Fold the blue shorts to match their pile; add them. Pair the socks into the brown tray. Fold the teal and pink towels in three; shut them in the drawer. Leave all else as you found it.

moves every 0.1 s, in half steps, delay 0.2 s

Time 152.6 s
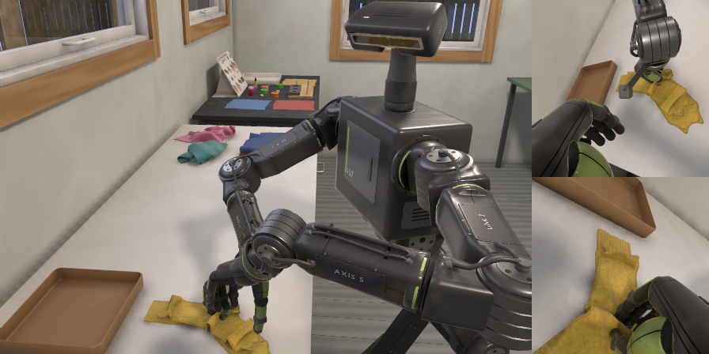C522 R474680475503600504416500555003t517544619i520563625m504562624r487560622l472562609e483616533 L489630415496600497560500420063t515492624i521414625m504414625r487414622l472412609e571586366

Rt502521490i500481493m500490496r500497499l500498500
Ri499480493m501489496r500497499l500498500
hold
Rt502522489
R505506503i500480492r500498500l500499500
Ri500479492m500489495
Rt502523488r500497500l500499500
R502506502
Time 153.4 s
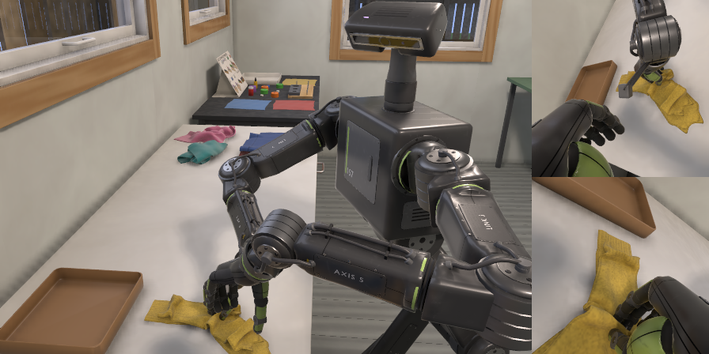C522 R474679475503600504416500555003t518544620i522562625m504561625r487557622l472558609e482615533 L489630415496600497560500420063t515492624i521414625m504414625r487414622l472412609e571586366

Rm501488495l500499500
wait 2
R504504501
Ri498479492
R502506502
Rt501524488m501488495
Rr501498499l500499500
hold
Ri498478491
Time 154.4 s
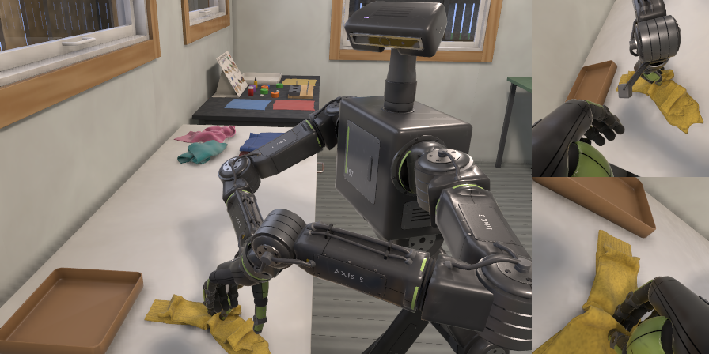C522 R474679475503600504416500555002t518544621i522562626m504560626r487556622l472556609e482615533 L489630415496600497560500420063t515492624i521414625m504414625r487414622l472412609e571586366

Rm500487495
hold
Rt502525487
R500498502500500500500r500498500
R503494503l500499500
R505492503i500477491
R505486503500502498500r500498499
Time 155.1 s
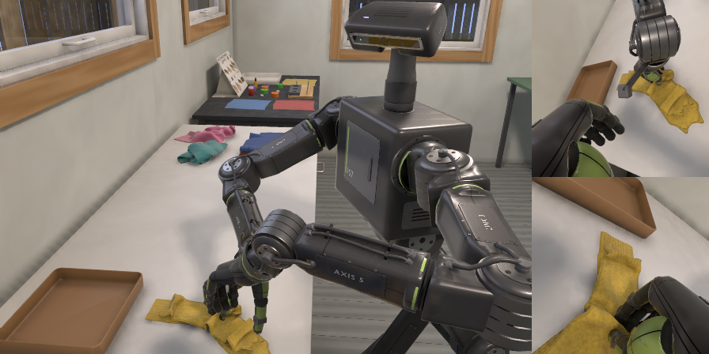C522 R473679475503600504416500555002t517544621i519562626m503560626r488555622l472555609e482615533 L489630415496600497560500420063t515492624i521414625m504414625r487414622l472412609e571586366

R502480502
R500478502t503526486m502488494
R500476502i504477491e490476494
R500462502e483454489
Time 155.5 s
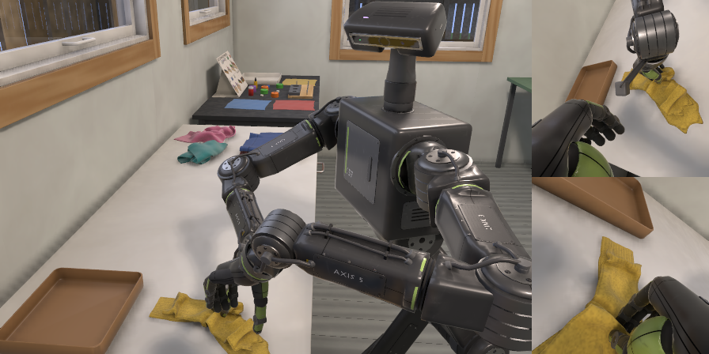C522 R474677475504600504417501555002t516544621i516562626m503559626r487553622l472554609e482615534 L489630415496600497560500420063t515492624i521414625m504414625r487414622l472412609e572586366

R498448502e479438490
R498438502l500499500e479428490
R498438502e483424488
R500438502e487422489
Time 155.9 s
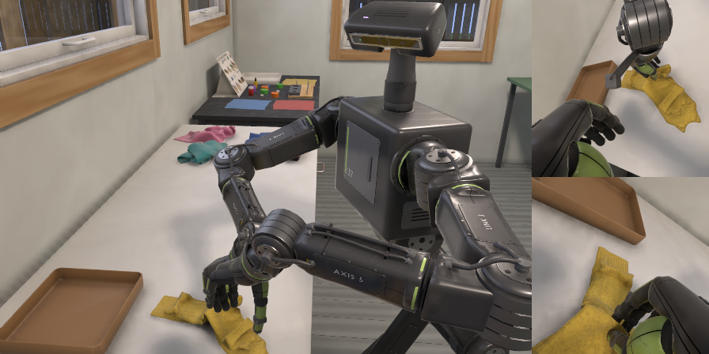C522 R474669475503600504417501555002t519544622i522562626m504559626r487553622l472554609e479606533 L489630415496600497560500420063t515492624i521414625m504414625r487414622l472412609e572586366

R500438502e491422490
R498438502r500499500e495418489
R498442502e499430496
R500460502
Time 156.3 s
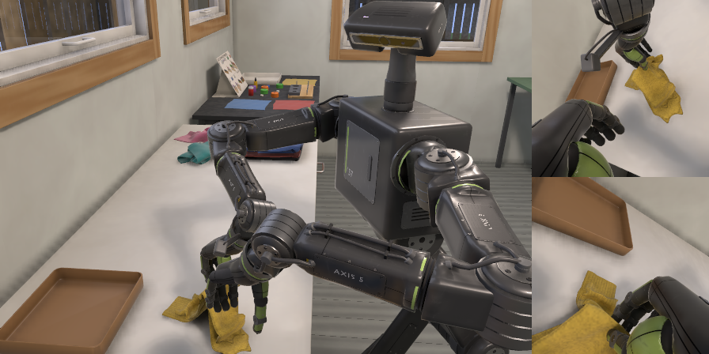C522 R473656475503600504417500555002t519544622i523562626m504559626r487553622l472553609e475589531 L489630415496600497560500420063t515492624i521414625m504414625r487414622l472412609e572586366

R500484502
hold
hold
hold
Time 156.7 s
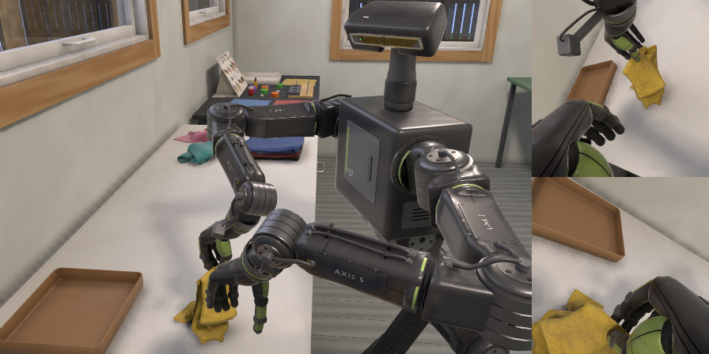C522 R473648475503600504417501556002t519544622i523562626m504559626r487553622l472553609e475579531 L489630415496600497560500420063t515492624i521414625m504414625r487414622l472412609e572586366

hold
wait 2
R499494504500498500500
R492476508500492502500e498478511
R484456512500486502500e500442518
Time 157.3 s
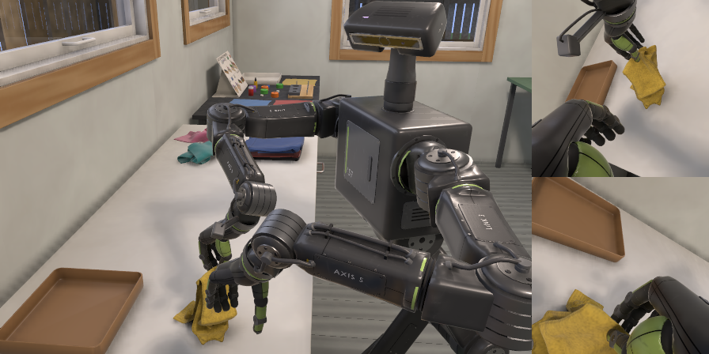C522 R473648475504600504417501556002t519544622i523562626m504559626r487553622l472553609e475579531 L489630415496600497560500420063t515492624i521414625m504414625r487414622l472412609e572586366

R481448515500482500500e501442522
R479446515500480500500e499456533
R477444516498480500500e500462537
R479446515498482502500
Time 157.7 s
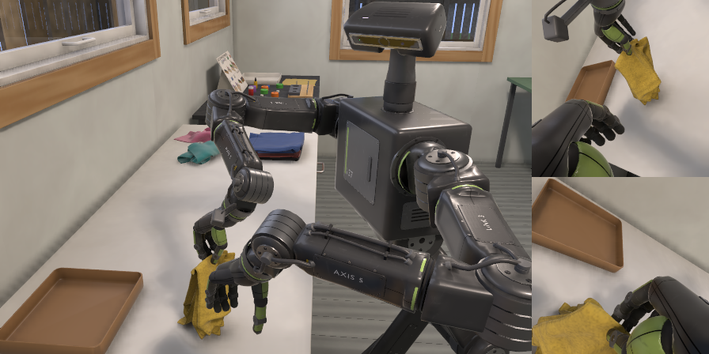C522 R469640477503600505412500548002t519544622i523562626m504559626r487553622l472553609e475571535 L489630415496600497560500420063t515492624i521414625m504414625r487414622l472412609e572586366

R479448515500482502500
R476450514500480502500
R464464514499476506500
R452480515499470513500
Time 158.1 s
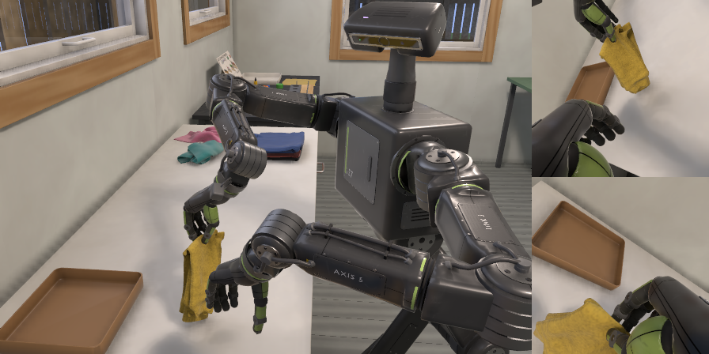C522 R464629480501600505406500534002t520544622i523562626m504559626r487553622l472553609e475563543 L489630415496600497560500420063t515492624i521414625m504414625r487414622l472412609e572586366

R444488517499466515500
R444490517499466515500r500499500
R444490517499468515500
R444488515497468515500
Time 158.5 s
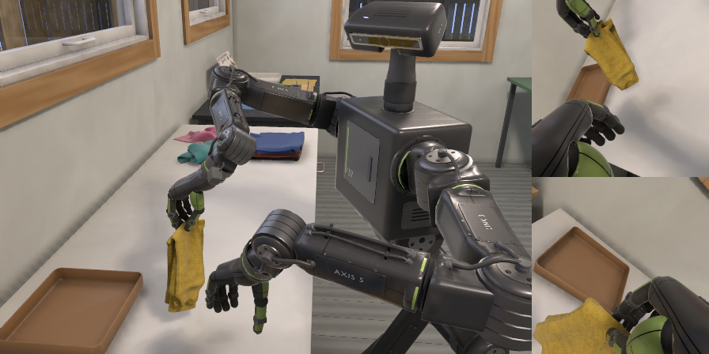C522 R454624482494600504401493513001t520544622i523562626m504559626r487552622l472553609e475560553 L489630415496600497560500420063t515492624i521414625m504414625r487414622l472412609e572586366

R446488514497466515500t499526486m501487495
R444490517499466515500
R445490519499468515500
R444488517497468515500i497476491m500488494
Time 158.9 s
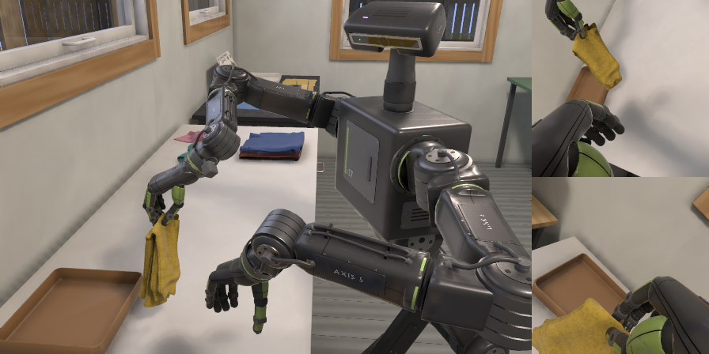C522 R441622485483599500402483488001t521544621i523562626m504558626r487552622l472553609e476562564 L489630415496600497560500420063t515492624i521414625m504414625r487414622l472412609e572586366

R444488517497466515500t498526486r500499500
R444490517497466515500i497475490m500488494l500499500
R444490517497466515500t498527486e510510535
R444490517497468513500e508508527
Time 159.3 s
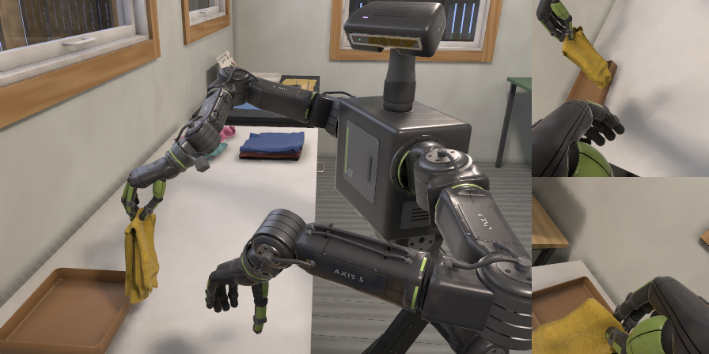C522 R428620488473596494411473464000t522545621i521562627m504557626r487551622l472553609e478565574 L489630415496600497560500420063t515492624i521414625m504414625r487414622l472412609e572586366

R444488517497468513500e506506519
R444490517499466513500t499526485i504475490m501489494r500499500e505502511
R442490517499466515500e502490500
R448490516497470515500l500499500e502476489
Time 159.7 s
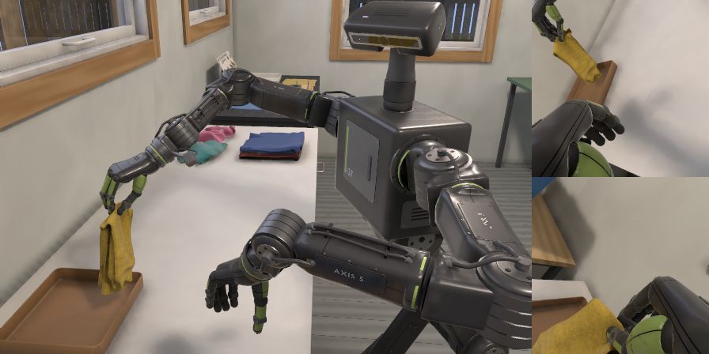C522 R415618490467593485425465444000t521546622i515562626m504556626r487551622l472553609e480566581 L489630415496600497560500420063t515492624i521414625m504414625r487414622l472412609e572586366

R467490509496482509500t493528485m501490496e499480486
Ri488479492
R502494502500498502500t499527485r500499500
Ri491477490l501499500
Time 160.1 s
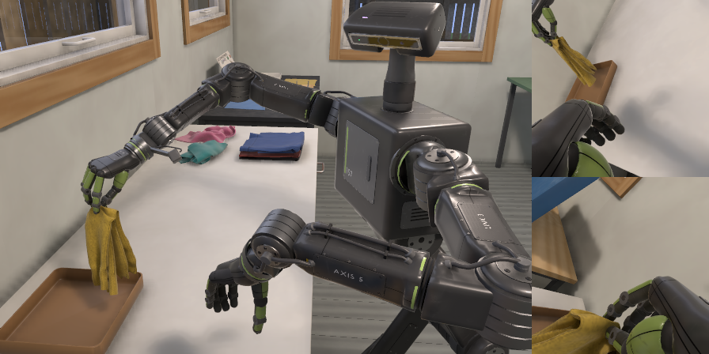C522 R404617493463590477442458430000t521546622i532558626m504551623r487550622l472552609e480563580 L489630416496600497560500420063t515492624i521414625m504414625r487414622l472412609e572586366

Rt500527485i496474489m500492496
hold
hold
Ri501473489r500499500
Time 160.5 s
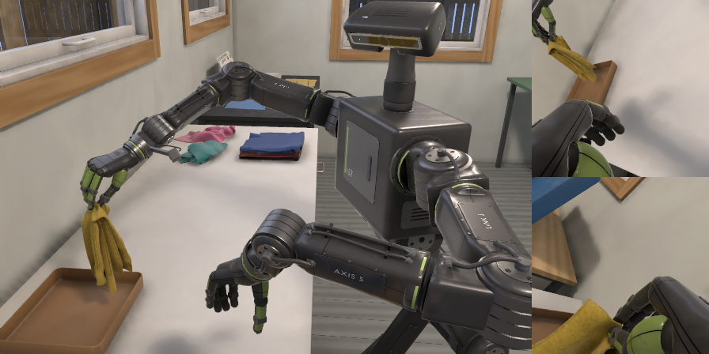C522 R404616493462590477443458430000t519546622i518562627m504551624r487549622l473551609e480562580 L489630415496600497560500420063t515492624i521414625m504414625r487414622l472412609e572586366

hold
R504498499
hold
R504500501
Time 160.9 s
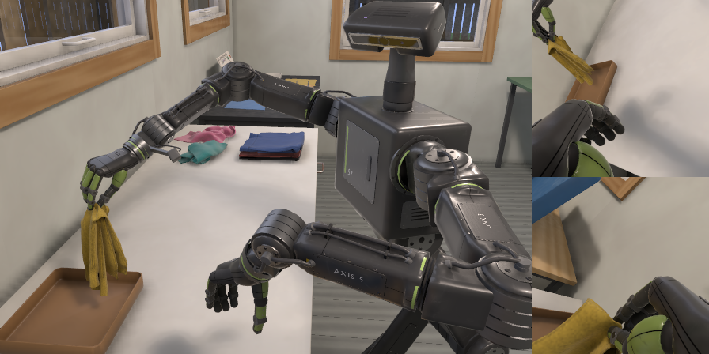C522 R404616493462590477443458430000t519547622i518562627m503550624r487548622l473551609e480562580 L489630415496600497560500420063t515492624i521414625m504414625r487414622l472412609e572586366

hold
hold
hold
hold
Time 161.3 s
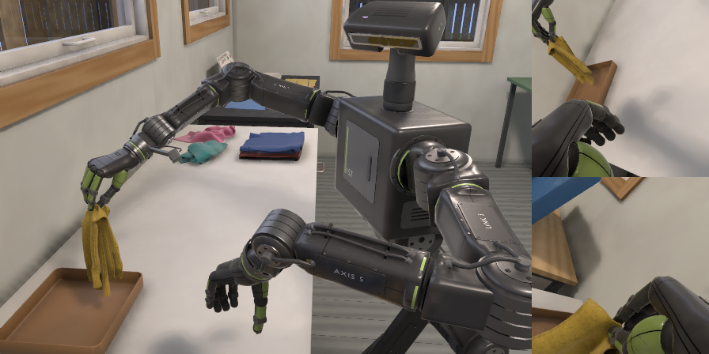C522 R404616492462590477443458430000t519547622i518562627m503550624r487548622l473551609e480563580 L489630415496600497560500420063t515492624i521414625m504414625r487414622l472412609e572586366

hold
hold
hold
B502503503
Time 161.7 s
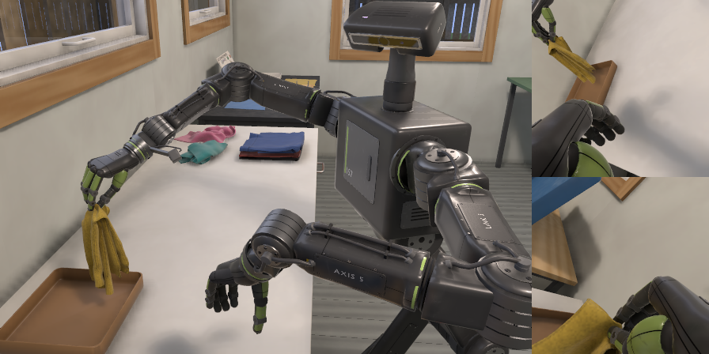C522 R404616492462590477443458430000t519547622i518562627m503550624r487548622l473551609e480563580 L489630415496600497560500420063t515492624i521414625m504414625r487414622l472412609e572586366

B509512511
R502498498 B519524522
B525533530
B526536532
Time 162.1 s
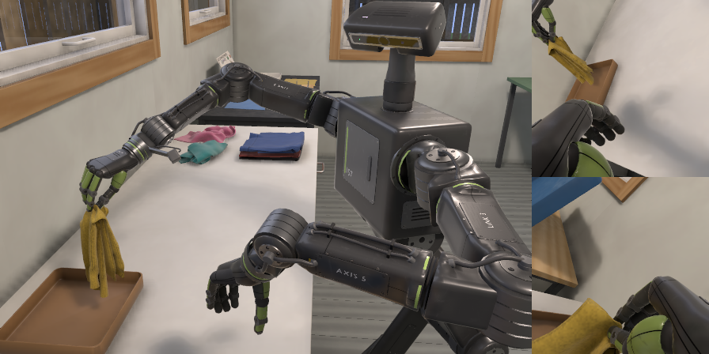C522 R404616489462589476444457429000t519547622i518562627m503550624r487548622l473551609e478563576 L490629413496600496561500421063t515492624i521414625m504414625r487414622l472412609e573586363

B523531527
B514518516
hold
hold
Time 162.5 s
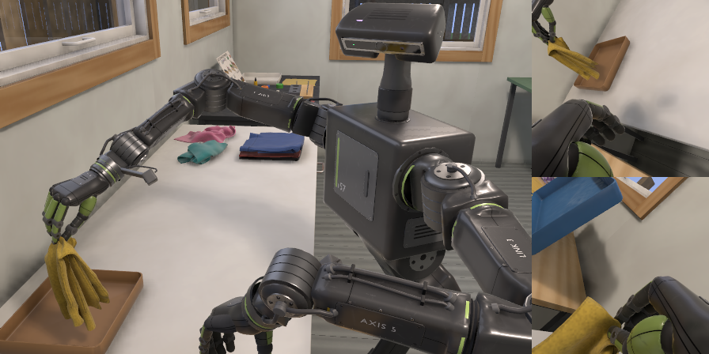C522 R398617453465590474450459424000t519547622i518562627m503550624r487548622l473551609e465563550 L490631386497600497568500427063t515492624i521414625m504414625r487414622l472412609e578586347

hold
hold
hold
hold
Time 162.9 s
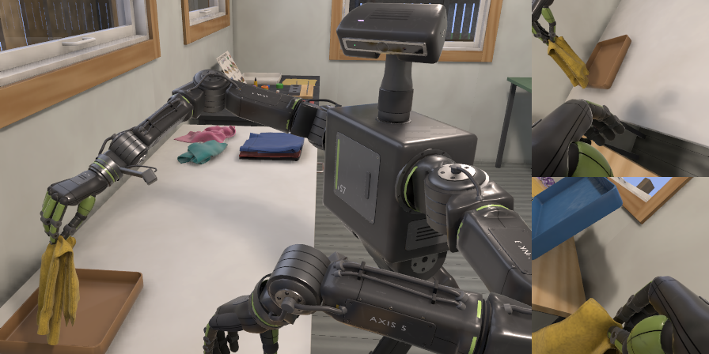C522 R398616456465589472451457424000t519547622i518562627m503550624r487548622l473551609e465563550 L492629388496600496569500427063t515492624i521414625m504414625r487414622l472412609e579586346

hold
hold
hold
hold
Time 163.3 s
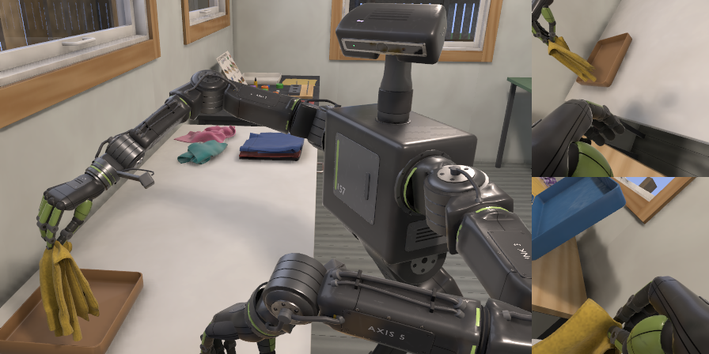C522 R398617452465590473451458424000t519547622i518562627m503550624r487548622l473551609e464563548 L491631385497600497569500428063t515492624i521414625m504414625r487414622l472412609e579586346

R489502505
R477504507498500500500
R474504510e497500488
R474504514496502501500e496508493
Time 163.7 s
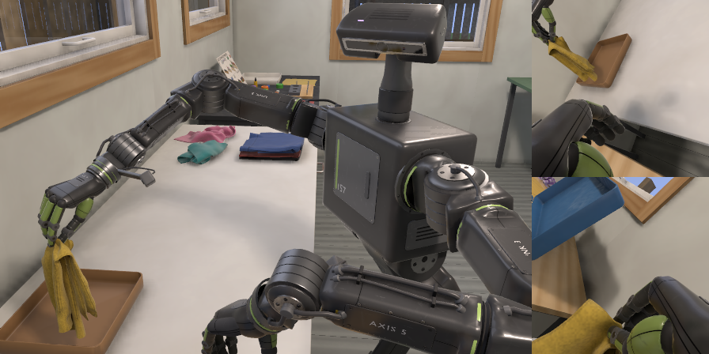C522 R397617453465590473451458424000t519547622i518562627m503550624r487548622l473551609e464562547 L492630386496600496569500428063t515492624i521414625m504414625r487414622l472412609e579586346

R475504516e494514493
R475502516e493524497
R474504514496500501500
R474504514
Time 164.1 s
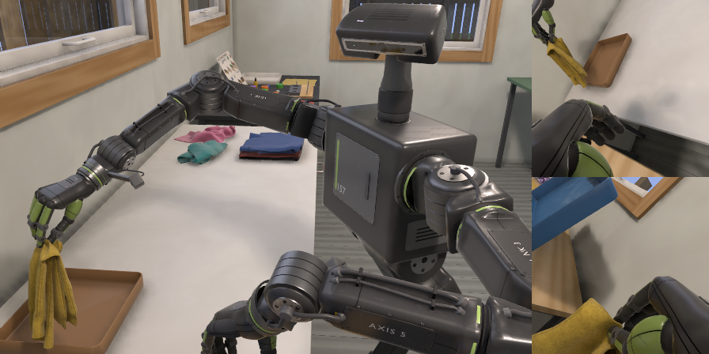C522 R391618455464589471450456425000t519547622i518562627m503550624r487548622l473551609e464563546 L491630386496600497569500428063t515492624i521414625m504414625r487414622l472412609e579586346

R474504514498502500500
R474504514498502502500
R474504514497500503500 L502498502
R474504514496500501500
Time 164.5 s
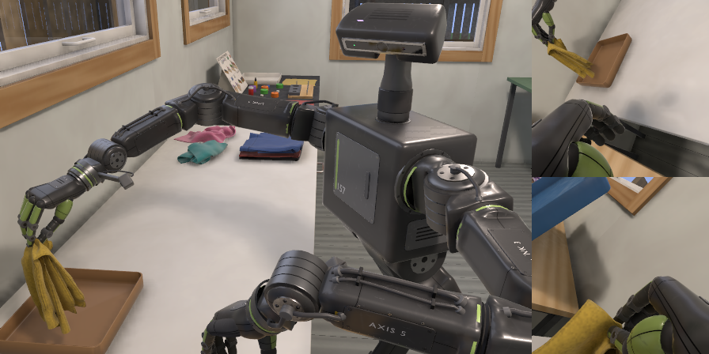C522 R384619458464588470450455426000t519547622i518562627m503550624r487548622l473551609e462571547 L491630386496600496569500428063t515492624i521414625m504414625r487414622l472412609e579586346

R474504514496502501500
R474502512
R474502514
R474504514498500500500
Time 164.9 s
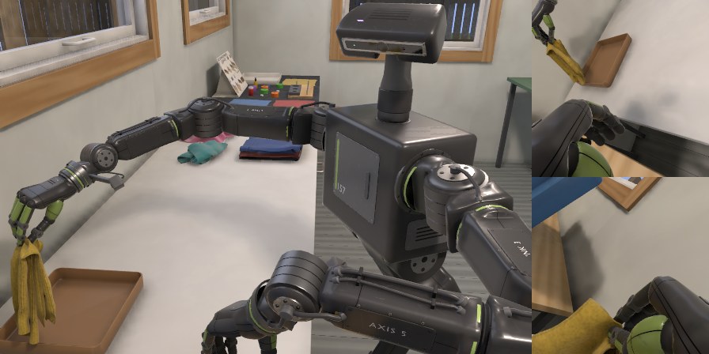C522 R378621460464587468450453428000t519547622i518562627m503550624r487548622l473551609e461580546 L491630386496600496569500428063t515492624i521414625m504414625r487414622l472412609e579586346

R474504514496502501500
R474504512
R474502514
R478504511496500501500
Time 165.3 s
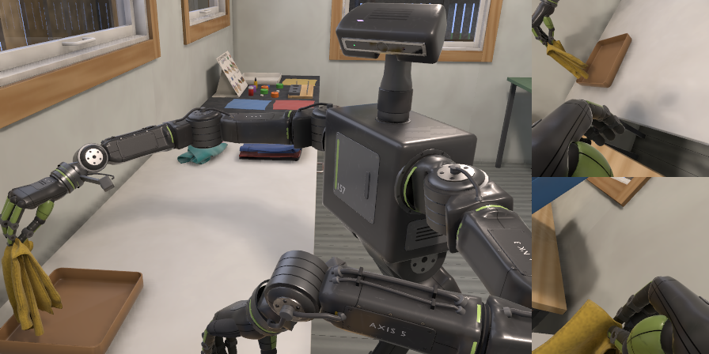C522 R372622463463587467450451429000t519547622i518562627m503550624r487548622l473551609e461586543 L491630386496600496569500428063t515492624i521414625m504414625r487414622l472412609e579586346

R488502509
hold
hold
hold
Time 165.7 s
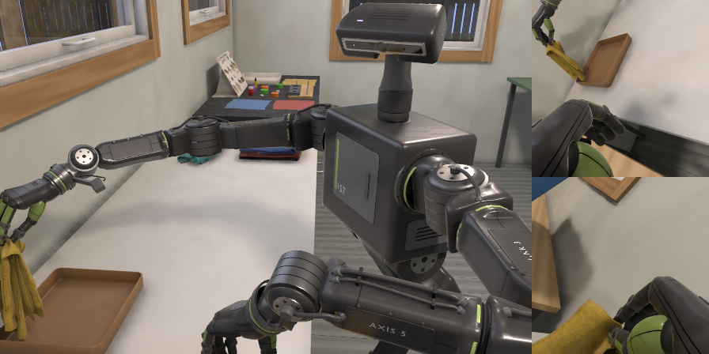C522 R367623464463586465450450430000t519547622i518562627m503550624r487548622l473551609e460590538 L491630386496600496569500428063t515492624i521414625m504414625r487414622l472412609e579586346

R502496502
hold
hold
hold
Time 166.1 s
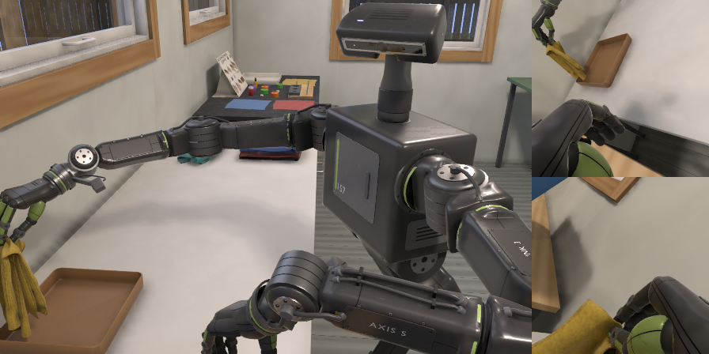C522 R367623465463586465450450430000t519547622i518562627m503550624r487548622l473551609e460590538 L492630386496600496569500428063t515492624i521414625m504414625r487414622l472412609e579586346

hold
hold
hold
hold
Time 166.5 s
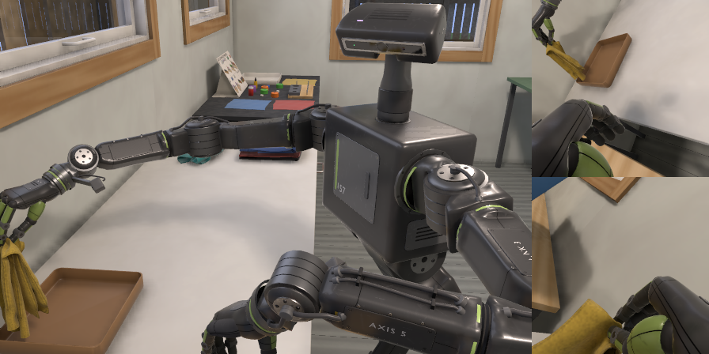C522 R367623464463586465450450430000t519547622i518562627m503550624r487548622l473551609e460590538 L491630386496600496569500428063t515492624i521414625m504414625r487414622l472412609e579586346

R502504502
R502512502
R502514502
R502514502
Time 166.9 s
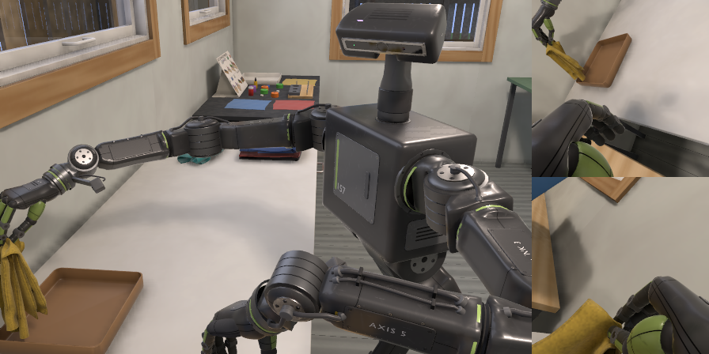C522 R367623464463586465450450430000t519547622i518562627m503550624r487548622l473551609e460590538 L491630386496600496569500428063t515492624i521414625m504414625r487414622l472412609e579586346

R504514501
R504514501
R504512501
R504514501502500500500
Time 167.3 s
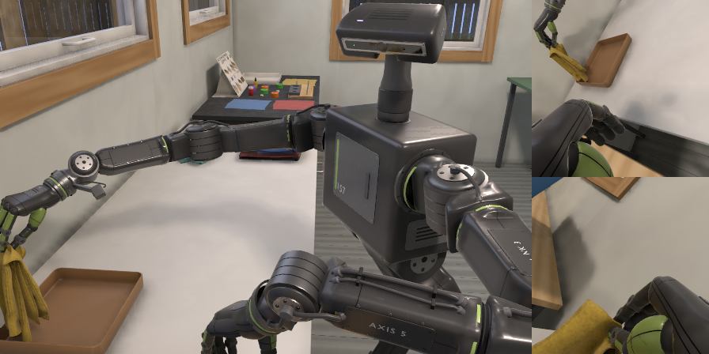C522 R367627464463586465450450430000t519547622i518562627m503550624r487548622l473551609e461593537 L491630386496600496569500428063t515492624i521414625m504414625r487414622l472412609e579586346

R502514502
R502514502
R508510508
R514510517502500500500
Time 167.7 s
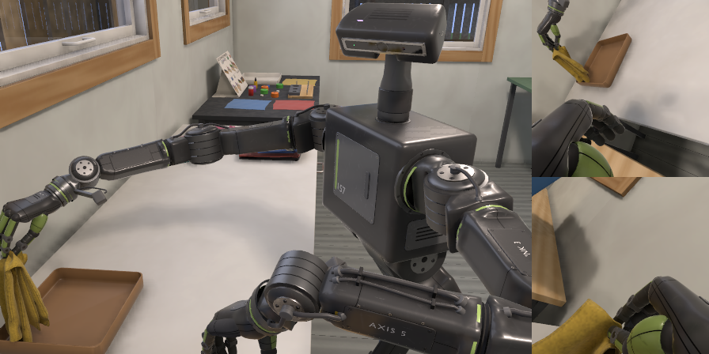C522 R367631464463586466450451429000t519547622i518562627m503550624r487548622l473551609e461595536 L491630386496600496569500428063t515492624i521414625m504414625r487414622l472412609e579586346

R516510523
R517508521502500498500
R517508521502500498500e503492524
R515508519502500498500
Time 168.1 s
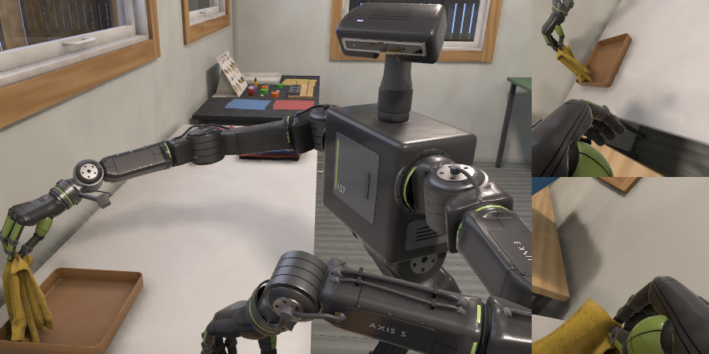C522 R369634467463587467450451429000t519547622i518562627m503550624r487548622l473551609e462596540 L491630386496600496569500428063t515492624i521414625m504414625r487414622l472412609e579586346

R517514521503500497500
R519518522505500497500
R520520524505500497500
R519520522503500497500
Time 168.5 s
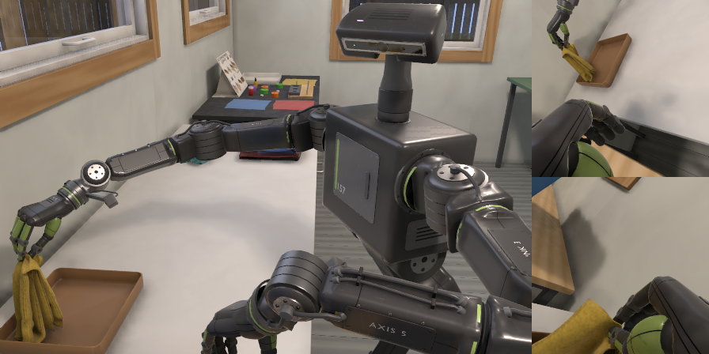C522 R372637471465588469448454428000t519547622i518562627m503550624r487548622l473551609e463594546 L491630386496600496569500428063t515492624i521414625m504414625r487414622l472412609e579586346

R517522523503500497500
R519520522503500497500
R519520522505500497500
R519520522505500497500
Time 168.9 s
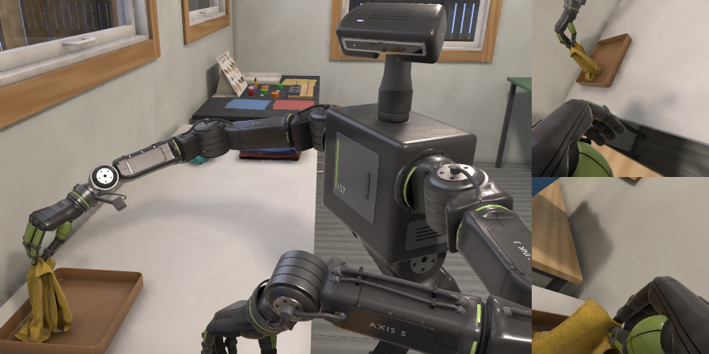C522 R375642476467590472447457426000t519547622i518562627m503550624r487548622l473551609e464595551 L491630386496600496569500428063t515492624i521414625m504414625r487414622l472412609e579586346

R517520523503500497500
R517522521503500495500
R517524521505500495500
R519524520507498496500
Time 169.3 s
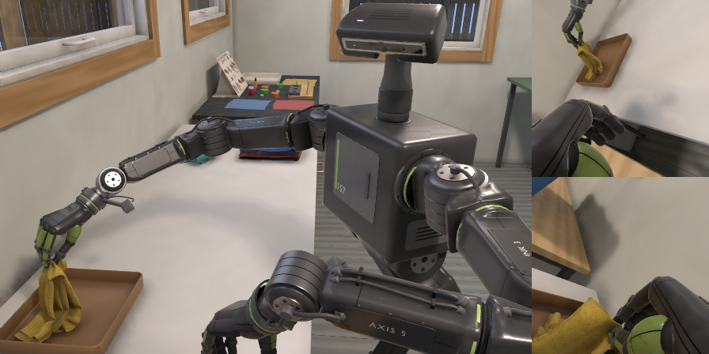C522 R379647481469592475446461425000t519547622i518562627m503550624r487548622l473551609e466595555 L491630386496600496569500428063t515492624i521414625m504414625r487414622l472412609e579586346

R519526520507498496500
R517526521505500495500
R517526521505500495500
R517526521505500497500
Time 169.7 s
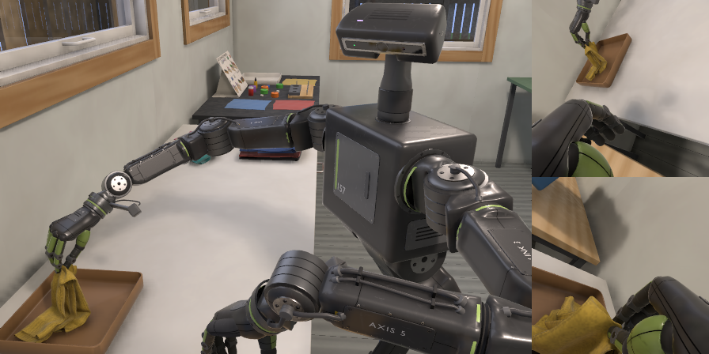C522 R383653486472594479446466423000t519547622i518562627m503550624r487548622l473551609e467596558 L491630386496600496569500428063t515492624i521414625m504414625r487414622l472412609e579586346

R517526521505500497500e501498506
R517526521507500496500
R517526521507500496500
R517528519505500495500
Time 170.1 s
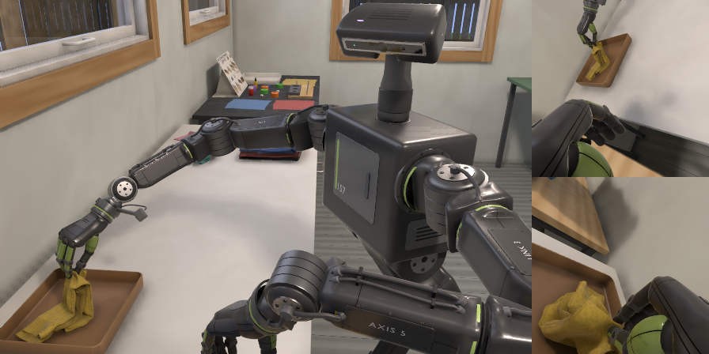C522 R386660490475595483445471422000t519547622i518562627m503550624r487548622l473551609e468596561 L491630386496600496569500428063t515492624i521414625m504414625r487414622l472412609e579586346

R514524517505500495500
R511520514505500497500
R511520512505500497500
R512520509505500497500
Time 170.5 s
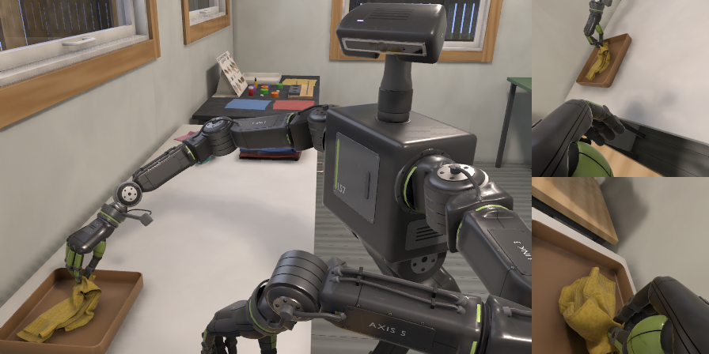C522 R389666495478597487444477421000t519547622i518562627m503550624r487548622l473551609e469597562 L491630386496600496569500428063t515492624i521414625m504414625r487414622l472412609e579586346

R512520509505500497500
R510520510507500496500
R511520512507500494500
R510518510505500495500
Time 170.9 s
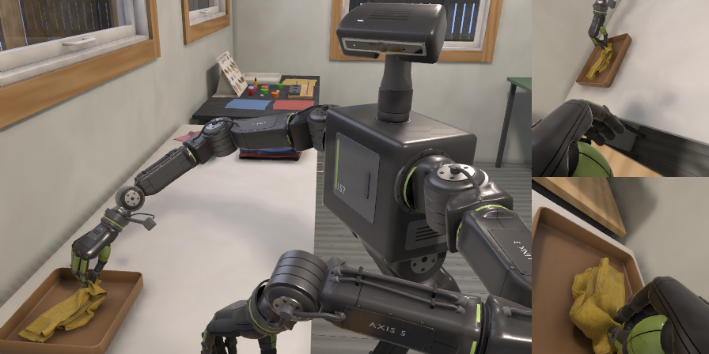C522 R391671497481598491443481420000t519547622i518562627m503550624r487548622l473551609e469597562 L491630386496600496569500428063t515492624i521414625m504414625r487414622l472412609e579586346

R508512506
hold
hold
hold
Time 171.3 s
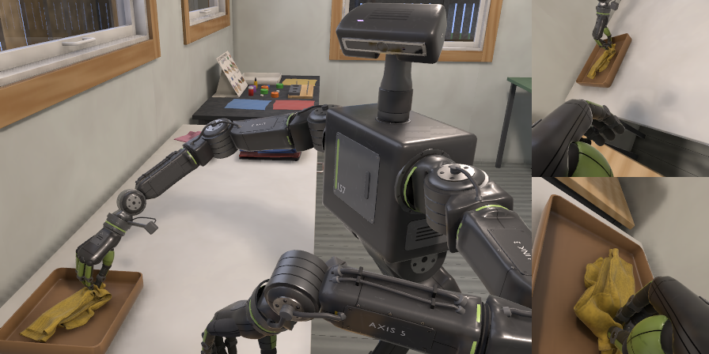C522 R393675499484599495443486419000t519547622i518562627m503550624r487548622l473551609e469598562 L491630386496600496569500428063t515492624i521414625m504414625r487414622l472412609e579586346

hold
R500498500
hold
hold
hold
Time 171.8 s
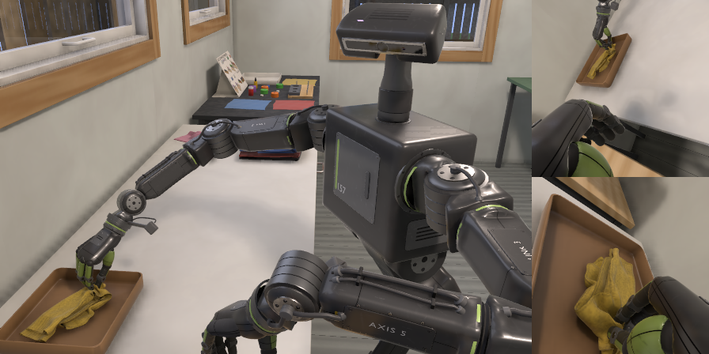C522 R393675499484599495443486419000t519547622i518562627m503550624r487548622l473551609e469598562 L491630386496600496569500428063t515492624i521414625m504414625r487414622l472412609e579586346

R502496502t500523487i502476490m501496497r500502500l499502500
R503496503t498505496i502489495m501506500r499511501l499506500
R503496503t495484502i501505499m501516502r499520500l498518501
R505496503t494476503i498509498m501514501r500516500l500517500
R505496503t495475502i500511499m500517501r501508499
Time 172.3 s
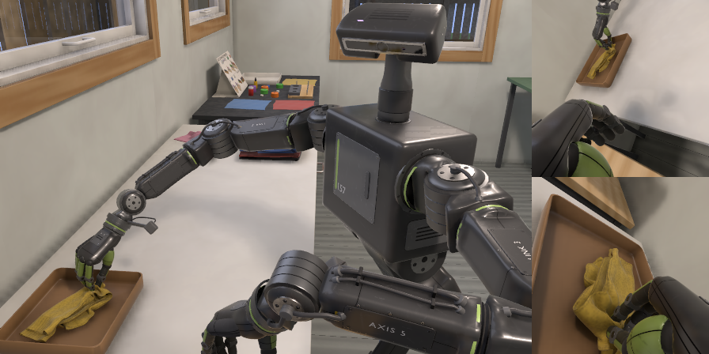C522 R393675499484599495443486419000t521546622i523562627m504552623r487552622l472553609e469598562 L491630386496600496569500428063t515492624i521414625m504414625r487414622l472412609e579586346

R505496503t498486501i500506500m500509501r501507499l501508499
R505494503t500496500
Rt500501500r500504500
R503496503i500499500m500499500
